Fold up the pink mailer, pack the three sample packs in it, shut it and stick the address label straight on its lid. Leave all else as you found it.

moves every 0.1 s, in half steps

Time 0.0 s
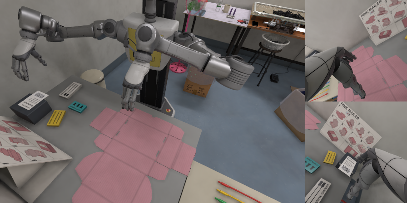C547 R368622406500600500464500407104t509490633i525612635m507613635r489613631e353619501 L490612360500600500536500593104t509510633i525388635m506387635r489387631e585583367

R503498501 L503498501
R503494501 L503494501
R503482501e500486496 L503484501e499486498
R503466501e501470497 L504468503e499472498
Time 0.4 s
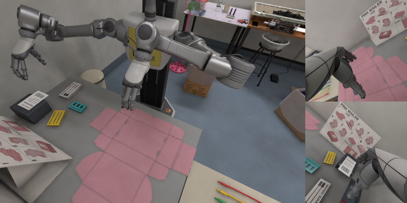C547 R368619406500600500464500407104t509490633i525612635m507613635r489613631e353617501 L490610360500600500536500593104t509510633i525388635m506387635r489387631e585581367

R504454503e501458497 L504454503e499458498
R504446503e500452496 L504448503e498452501
R503442501e499448494 L503442501e498450501
R503446501e499452494 L503448501e497456499
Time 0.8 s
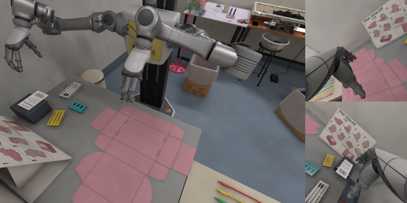C547 R368608406500600500464500407104t509490633i525612635m507613635r489613631e352606501 L490598360500600500536500593104t509510633i525388635m506387635r489387631e585571367

R501452502e500458496 L503454501e497458499
R501454502e501458497 L501454502e497458499
R504456503e501458497 L501454502e497458499
R504456503e501458497 L503456501e500460500
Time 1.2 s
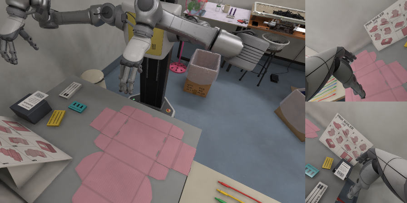C547 R368599406500600500464500407104t509490633i525612635m507613635r489613631e352597501 L489590360500600500536500593104t509510633i525388635m506387635r489387631e585561367

R503462501e501464497 L503464501e500466500
R503474501e502474499 L503476501e501474497
hold
hold
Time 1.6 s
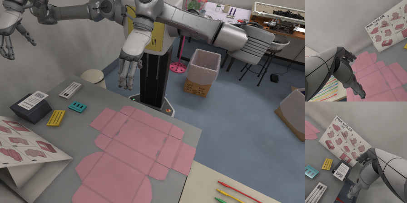C547 R368594406500600500464500407104t509490633i525612635m507613635r489613631e353591502 L489584360500600500536500593104t509510633i525388635m506387635r489387631e585555367

L504500503
hold
hold
R509504500500494500500t500502501i500498501m500498500r500498500 L513508498500506500500t500498501i500502501m500502500r500502500
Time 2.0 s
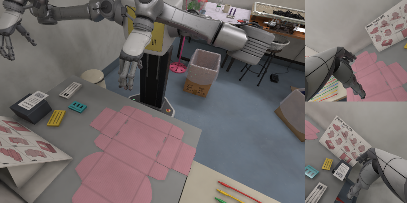C547 R368594406500600500465500406104t509490633i525612635m507613635r489613631e353591502 L490585360500600500536500593104t509510633i525388635m506387635r489387631e585555367

R517514494499486498500t501505501i500494501m500494500r500494500 L522520491501514502500t501494501i500506501m500506500r500506500
R527528487501476497500i500491500m500491500r500491500 L536538483502524504500i500509500m500509500r500509500
R534538483501468497500t501505500i500493499m500495500r500495500 L547550477502532504500t501495500i500507499m500505500r500505500
R538542482500464496500t501504500m500495500r500495500 L552556475504536503500t501497500m500505500r500505500
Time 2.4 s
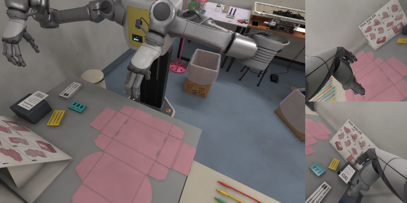C547 R374601403502600501484501401091t510496634i525601636m506605635r489605631e353596500 L497594356499600502554499584090t510503634i525398636m506395635r489395631e598562371

R538544482500462496500i500502499m500497500 L552556475504538505500t501497500i500499499
R536546483500464496500t500501500i500499500m500499500 L550556476503536505500t500499500i500501500m500501500
R536544483498464496500t500505501i500497501m500499500 L550558476502536504500t500493501i500504501m500502500
R536544483498464496500t500501500i500499500 L550558476504536503500t500498500i500501500m500501500
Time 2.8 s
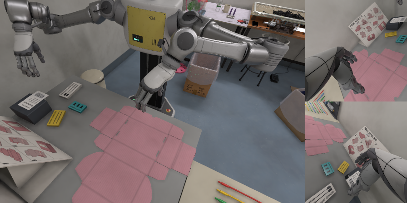C547 R381610399504600502509501400087t510499634i525601635m506603635r489603631e355603498 L507605351498600504573499568086t510501634i525399635m506397635r489397631e614569380

R536544483500464496500i500499500 L550558476504536505500t500497500i500501500
R536544483500464496500t500503500i500498500m500498500 L550558476504536505500t500502499i500498500
R538544482500464496500t500509501i500495501m500497500 L550558476502536504500
R536544483500464496500t500499500i500501500m500499500 L550556476502536504500
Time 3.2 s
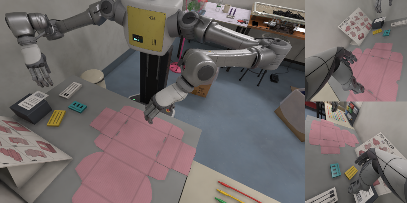C547 R390622395507600504539501408078t511505635i525598636m506600635r489603631e357610492 L519620345497600508591499542085t510500634i525399636m506398635r489397631e623572387

R534542483500466496500t500497499i500503500m500501500 L547554477504534503500
R527532487500472496500 L538540482503528501500
R518520491499482498500 L523526489501518502500
R508508498499492498500 L512512497500508500500
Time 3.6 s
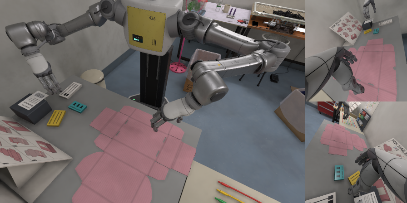C547 R395628392508600506556500417085t510500634i525601636m506602635r489603631e360614487 L526629341497599510597501525085t510500634i525398636m506398635r489397631e625575389

hold
R500498504500500500500
hold
hold
hold
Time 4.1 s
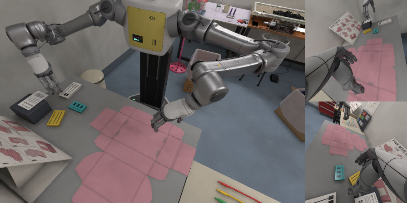C547 R395629392509599506556500417085t510500634i525601636m506602635r489603631e360614487 L526629342497599510597500525085t510500634i525398636m506398635r489397631e625575389

hold
L502496504
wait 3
Lt500497501i500496499m500499500
Lt503479503i501485496m500490500r500496500
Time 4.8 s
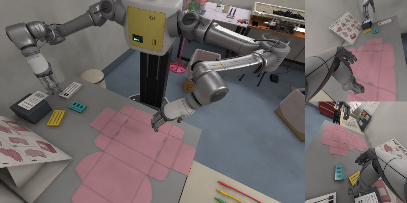C547 R395629392509599506556500417085t510500634i525601636m506602635r489603631e360614487 L526629342497599510597500525085t511498634i525396635m506398635r489397631e626575389

Lt509446499i503465485m500472497r498483497
Lt515419483i504455474m499455490r495462487
Lt517415463m498453480r493456479
Lt512444467m498465478
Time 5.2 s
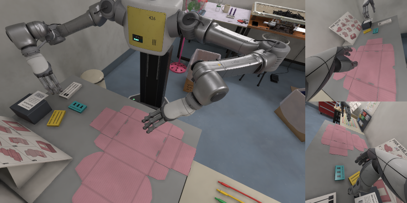C547 R395629392509599506556500417085t510500634i525601636m506602635r489603631e360614487 L526628342497599510597500525046t527411615i529351611m505347622r483355616e626575389

Lt506473479i500492492m499483485r497483486
Lm500492492r499493492
Lt501497497
Rt500503501i500504499m500501500
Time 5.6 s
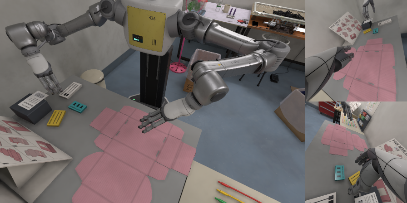C547 R395629392509599506556500417085t510500634i525601636m506602635r489603631e360614487 L526628342497599510597500525040t530396602i529345605m505335610r481344605e626575389

Rt503521503i501518495m500510500r500504500
Rt509554499i502533486m500528497r498513498
Rt515581483i503542476m499545490r496534489
Rt517585463i503536474m498547480r494541482
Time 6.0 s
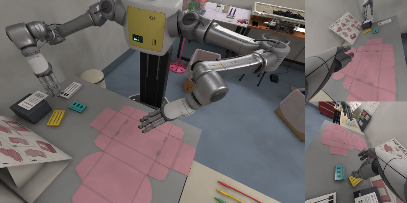C547 R395629392509599506556500417060t521563630i527640618m506639630r486626626e360614487 L526628342497599510597500525039t531395601i529345605m505334610r481344605e626575389

Rt512557467i502520483m498535478r495533482
Rt506527479i501509491m499517485r496517487
Rm500508492r498509491
Rt501503497r499506494
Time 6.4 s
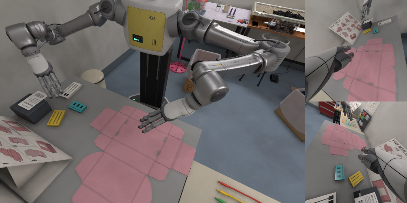C547 R395628392509599506556500417040t530603603i529654605m505664611r481653608e360614487 L526628342497599510597500525039t531395601i529345605m505334610r481344605e626575389

Rr500505495 B499503499
Rr500502499 B495510495
Rr500501499 B489520490
B484531485
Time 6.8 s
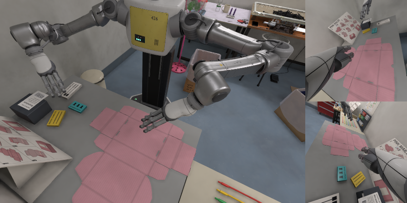C547 R399629395509599506554500416039t531605601i529655605m505665610r481656606e365614490 L529628342498599510597500523039t531395601i529345605m505334610r481344605e629575388

R509492504 B480541480
B477548476
B474554473
B473557472
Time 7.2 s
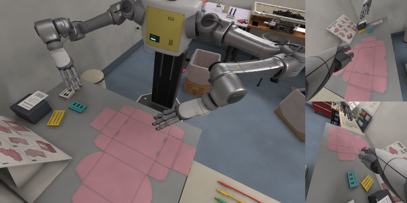C547 R416628406509599505548500412039t531605601i529655605m505665610r481656605e387614502 L542628343498599510599500515039t531395601i529345605m505334610r481344605e643575382

B473558472
B473556473
B474553474
B477547477
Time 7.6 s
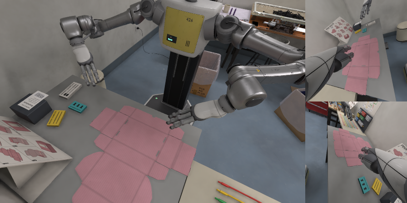C547 R436628415509599504540500408039t531605601i529655605m505665610r481656605e414614514 L556628343499599511600500507039t531395601i529345605m505334610r481344605e660575373

B481539480
B486530485
B491520491
B495508496
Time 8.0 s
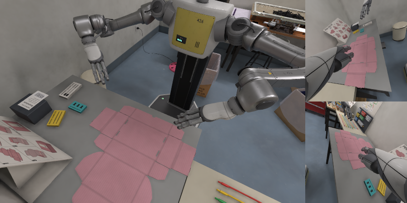C547 R445628419509599504537500407039t531605601i529655605m505665610r481656605e430614519 L562629342499599511600500503039t531395601i529345605m505334610r481344605e669575367

hold
hold
hold
hold
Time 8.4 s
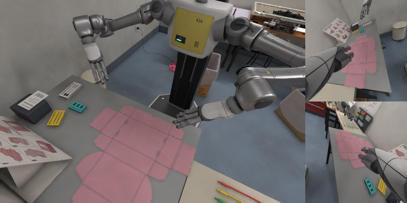C547 R445629420510599504537500407039t531605601i529655605m505665610r481656605e431614520 L561628342500599510600500503039t531395601i529345605m505334610r481344605e669575367

E501501
E510514
E525536
E536552
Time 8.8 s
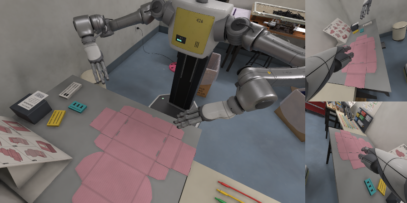C547 R445628420510599504537500407039t531605601i529655605m505665610r481656605e431614520 L562628342500599510600500503039t531395601i529345605m505334610r481344605e669575367

E534550
hold
hold
hold
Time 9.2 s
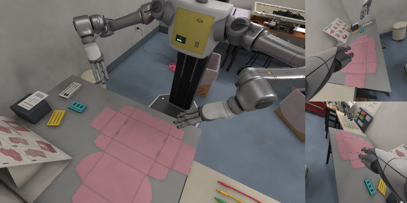C547 R445628420510599504537500407039t531605601i529655605m505665610r481656605e431614520 L562628342500599511600500503039t531395601i529345605m505334610r481344605e669575367

hold
hold
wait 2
R496508489501498502500 L500506491499502498500
R492520473502496503500 L501518477498504497500
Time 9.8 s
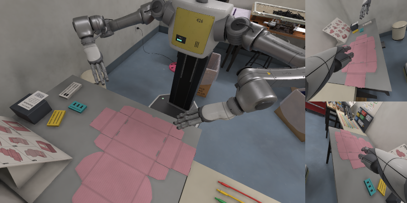C547 R444629419509600504537500407039t531605601i529655605m505665610r481656605e431614519 L562629341500599510600500503039t531395601i529345605m505334610r481344605e669575367

R486534451504492503500 L501534456500506496500
R479544434505490504500 L502548442499508494500
R479552425506490506500 L501554433498510492500
R479552425507488508500 L501554433495510491500
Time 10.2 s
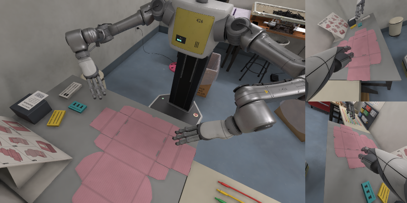C547 R440639405506599509543505410039t531605601i529655605m505665610r481656605e432616504 L562639329505599510600495497039t531395601i529345605m505334610r481344605e661582363

R479550425507488508500 L501552433495508491500
R480550427504490507500 L500552434495508491500
R479552425504490507500 L500552434495510491500
R479550425505488509500 L501552436495510491500
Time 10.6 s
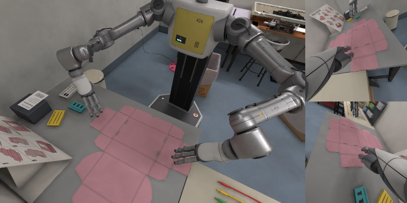C547 R434652386501599516552513415039t531605601i529655605m505665610r481656605e436616485 L562653312513599507599488489039t531395601i529345605m505334610r481344605e649590358

R482544432505490509500 L500544443495508491500
R485536444501492506500 L500536454496506493500
R488524463500494504500 L500522470495504496500
R493514479500496504500 L500512484496504497500
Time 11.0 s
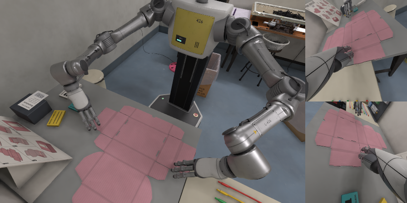C547 R431660375497598519556518419039t531605601i529655605m505665610r481656605e442613469 L562660302517598505597484485039t531395601i529345605m505334610r481344605e638594356

R498504492
hold
hold
hold
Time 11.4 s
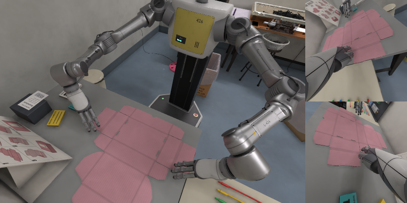C547 R431660375496598519556518419039t531605601i529655605m505665610r481656605e443612467 L562660302518598504597483484039t531395601i529345605m505334610r481344605e637594356

R501514502 L497512504
R501528502 L496528505499500498500e484510500
R504536503 L495534507
R506534506498498501500 L497530511
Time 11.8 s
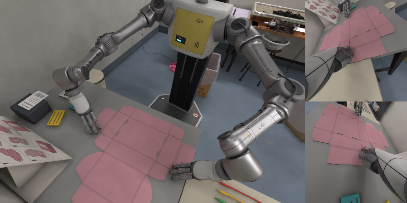C547 R431665374496598519556518419039t531605601i529655605m505665610r481656605e444615467 L562666302519598504597482484039t531395601i529345605m505334610r481344605e636596356

R513524511 L499522519498498501500
R520512519 L500510530
R524506535500500500500 L508506543
R525504548 L516502553501502497500m502503504
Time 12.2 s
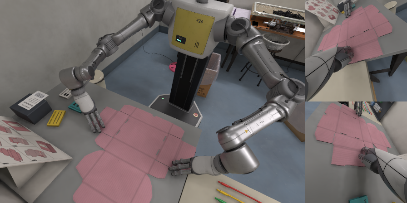C547 R435669379496599517556516419040t531605601i529655605m502668607r481656605e443619472 L563669309517598503598484486040t531395601i529345605m502332607r481344605e641598357

R526504559m503497504 L520502560
R525502561 L522502563m505504505
R524502562m505496505 L524502562
R524504560m506496505 L523502558m506504505
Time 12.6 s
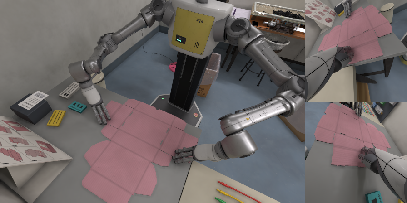C547 R440669392495599516556516418040t531605601i529655605m503667608r481656605e440624487 L567668322517599503598484486040t531395601i529345605m503333608r481344605e653596361

R521504550m506496505 L519502551m506504505e525488509
R516502541m506495506 L515504542m506505505
R512504530 L509504529
R508504518 L508504518
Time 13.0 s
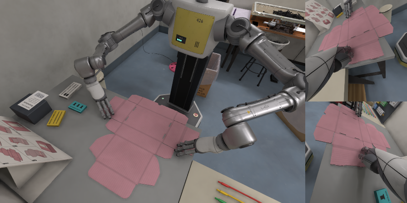C547 R443669399496599515556515418039t531605601i529655605m505667609r481656605e439626496 L570668329516599504598484486039t531395601i529345605m505334609r481344605e659594363

R504504511 L504504511m505504505
Lm504505505
hold
Lm504505505
R502500503m504495506 L502502503m504505506
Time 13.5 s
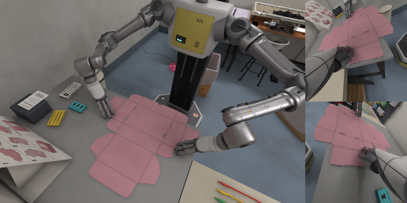C547 R443669400496599516556515418040t531605601i529655605m505667609r481656605e439627497 L570668329516599504598484486039t531395601i529345605m505334609r481344605e660594363

R498490501 L503492498
R496480500 L502480487500504496500
R512474509501498502500m502495505 L495480466497506504500
R538474522497498499500m499500499 L488486445495508516500m499499500
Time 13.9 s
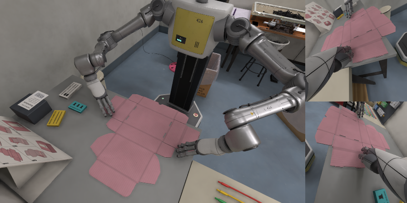C547 R445665401496599516556516419037t531605601i529655605m508661615r481656605e438625496 L569666324514599503598487483037t531395601i529345605m509339615r481344605e658593363

R563482536493498499500m497503496 L483504434496510525500m497496496
R581490542491498500500 L481520430499510531500m496496496
R589496544493498499500m498503497 L481536437501510531500m497497496
R589496544493496499500 L482546448503508530500
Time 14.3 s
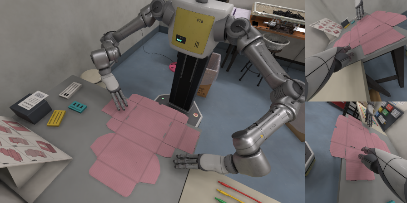C547 R463663409495599510558511419039t531605601i529655605m505665610r481656605e439630506 L564671309491600503596509475039t531395601i529345605m505335612r481344605e650602361

R589500544492496498500m499501499 L485540465503504526500
R591504543494498497500 L488526479501502518500m500498498
R591510543495498496500 L495510491
R592514542496498497500 L500502500
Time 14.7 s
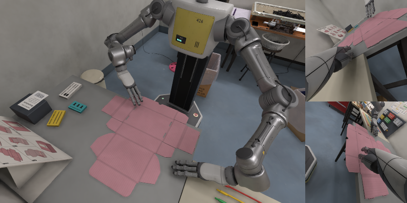C547 R480664417496600505559506420039t531605601i529655605m505666610r481656605e443636514 L562676305480598505594521474039t531395601i529345605m505334611r481344605e642610361

R591520540496498497500 Lm500498497
R587524536e542548513 Lm500499498
R566524527499500498500 Lm500500499
R544522517 Lm500501501
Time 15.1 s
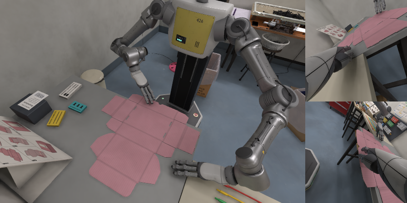C547 R499669424497600503559504420039t531605601i529655605m505666610r481656605e452646518 L562676305480598505594520474040t531395601i529345605m505333609r481344605e643610362

R521522509503500501500
R507522505
R499520503504500503500
R499520503506500503500
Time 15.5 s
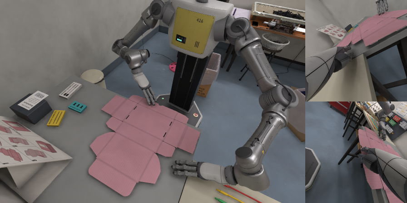C547 R501673425496600504559505420040t531605601i529655605m505669606r481657604e454648519 L562676305481598505594520474039t531395601i529345605m505334610r481344605e643610361

R501520502m500496504r500499502
R500518500m500496505r500499502
R498512501506498503500m501496505
Rm500497504r498496505
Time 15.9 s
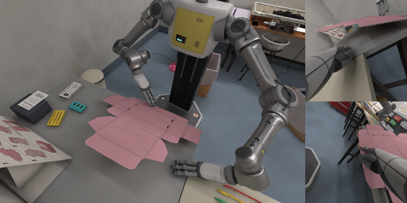C547 R501675425496600503560505420039t531605601i529655605m505666610r482659602e455649519 L562676305481598505594520474039t531395601i529345605m505334610r481344605e642610361

Rr498496505
hold
Rm500498502r498496505 L498498501
Rr498495506 L487498505
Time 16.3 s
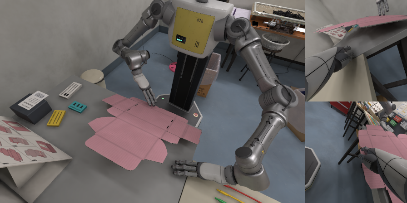C547 R501675425496600503560505420039t531605601i529655605m505665611r482659603e455649519 L562676305480598505594520474039t531395601i529345605m505334610r481344605e642610361

Rm500499501r497494506 L472498511
Rr497494506 L451500518500502500500
Rr497494507 L435500523500504500500e460502490
Rr497494507 L424498524500504500500
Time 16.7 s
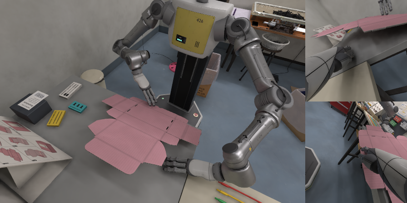C547 R501675425496600503560505420038t531605601i529655605m505665611r481658603e455649519 L550677309481598505594520472039t531395601i529345605m505334610r481344605e637611360

Rm499500500r498493508 L424498524500504500500
R498508501r497494507 L423498527500504500500
Rr497493507 L425500526498504501500
Rr497493507 L425498526499504503500
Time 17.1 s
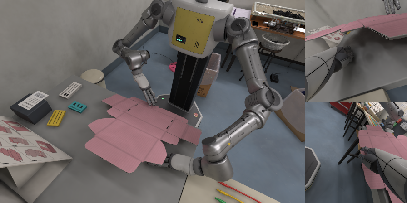C547 R501675425496600502560505420039t531605601i529655605m505665611r481658603e455649519 L535677314481598506593520470039t531395601i529345605m505334610r481344605e627612359

Rm500500499 L429500524500504500500e444502499
R498502501508502502500m500501499r498492509 L445500520e455498498
R500492500507504501500 L464498513e469500499
R503478496504506500500m500500501r498492509 L483498507t500501501e482500501
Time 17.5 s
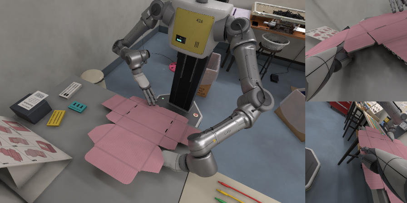C547 R501674425496600503560504420039t531605601i529655605m505666610r481656605e454649519 L523677317481598507593520468039t531395600i529345605m505334610r481344605e618612359

R505468493502508499500m499500500r498493507
R511468482498512497500r498495504
R520474470495514496500m500500499r501504496
R529484454493520495500r502507493
